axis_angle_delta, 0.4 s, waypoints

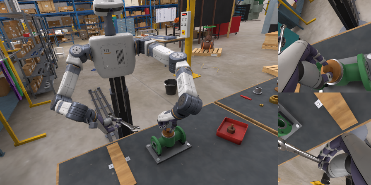R 502 -51 1028, -40 90 -18, 6 -17 -98, 0, tips 14 39 124, 24 52 125, 6 54 124, -10 43 56, -22 42 51. L 594 172 984, -1 -1 -100, 84 55 -1, 6, tips 16 -32 124, 16 -60 125, 7 -45 62, -10 -42 56, -22 -42 51. Base. Camera 1121 -59 1492, -87 17 -45, 24 97 -9

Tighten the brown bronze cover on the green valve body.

right position: 0.0 0.0 0.1; rotation: 0.41 -0.91 -0.10 0.1; thumb: 0.9 4.4 -2.7; index: -0.8 -2.4 -1.4; middle: -0.1 -2.0 -1.3; ring: 0.0 0.0 0.0; little: 0.1 0.0 0.1
left position: 0.0 0.1 0.0; rotation: 0.05 -0.06 1.00 8.1; gripper: 1.0; thumb: 0.0 0.4 0.0; index: 0.0 -0.4 0.0; middle: 0.0 0.0 0.0; ring: 0.0 0.0 0.0; little: 0.1 0.1 0.1
base: -0.1 0.0 0.0
